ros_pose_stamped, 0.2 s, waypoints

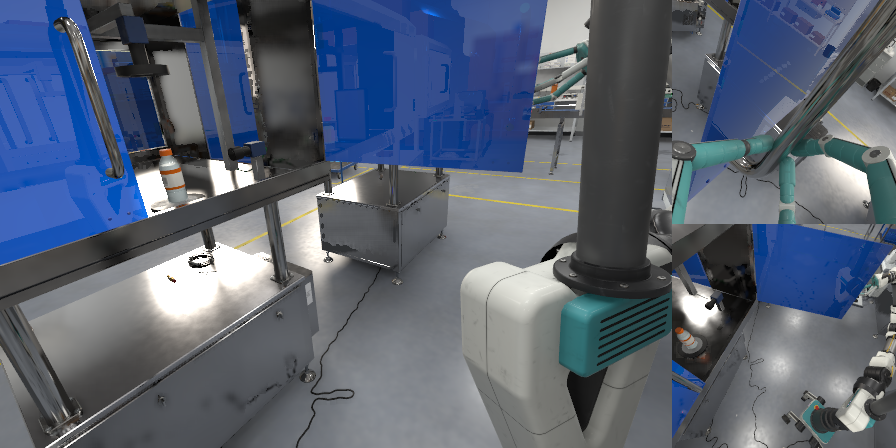R 495 -401 717, 54 70 -48, 79 -61 0, 14, tips 0 -17 199, 9 8 198, -7 8 197. Base. Camera -137 332 771, 87 -32 -38, -38 -92 -7
pose: {position: {x: 0.4945, y: -0.4008, z: 0.7168}, orientation: {x: -0.770, y: -0.381, z: -0.460, w: 0.226}}
gripper: {position: 0.0139}
thumb: {thumb_x: 0.0000, thumb_y: -0.0174, thumb_z: 0.1989}
index: {index_x: 0.0086, index_y: 0.0081, index_z: 0.1975}
middle: {middle_x: -0.0075, middle_y: 0.0080, middle_z: 0.1971}
base: {forward: 0.0000, left: 0.0000, turn_left: 0.000}

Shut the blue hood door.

pose: {position: {x: 0.4506, y: -0.3428, z: 0.7172}, orientation: {x: -0.768, y: -0.388, z: -0.454, w: 0.229}}
gripper: {position: 0.0000}
thumb: {thumb_x: 0.0000, thumb_y: -0.0009, thumb_z: 0.1936}
index: {index_x: 0.0026, index_y: -0.0049, index_z: 0.1935}
middle: {middle_x: -0.0035, middle_y: -0.0060, middle_z: 0.1941}
base: {forward: -0.0001, left: 0.0000, turn_left: 0.000}
